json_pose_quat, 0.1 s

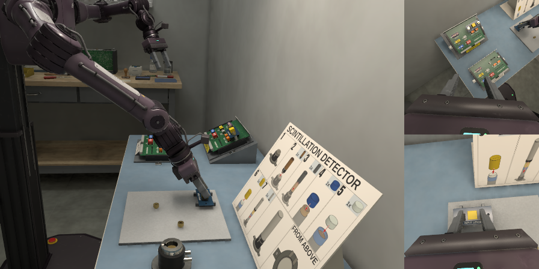R 582 -399 844, 54 0 -84, -1 -100 0, 38. L 468 209 1139, 38 -32 -87, -65 -76 0, 60. Base. Camera 439 -1279 1321, 14 94 -32, 99 -13 4
{"right": {"position": [0.582, -0.399, 0.844], "rotation": [0.001, 0.959, -0.003, 0.283], "gripper": 0.038}, "left": {"position": [0.468, 0.209, 1.139], "rotation": [0.089, 0.906, -0.336, 0.243], "gripper": 0.060}, "base": [0.000, 0.000, 0.000]}

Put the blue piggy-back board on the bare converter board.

{"right": {"position": [0.583, -0.398, 0.844], "gripper": 0.000}, "left": {"position": [0.469, 0.209, 1.139], "rotation": [0.090, 0.906, -0.335, 0.243]}}
